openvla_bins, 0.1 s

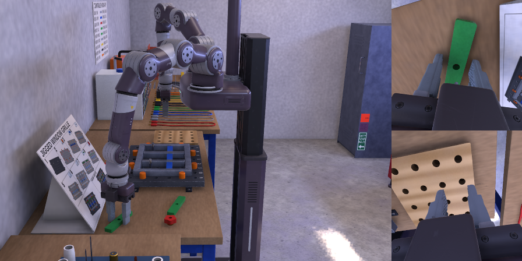R -155 -91 2226, -2 96 29, -4 -29 96, 35. L -246 281 1385, -1 96 29, -93 -12 35, 44. Base. Camera 692, 2 -96 -29

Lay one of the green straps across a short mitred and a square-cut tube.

128 128 128 128 128 128 94 128 128 128 128 128 128 118 128 128 128
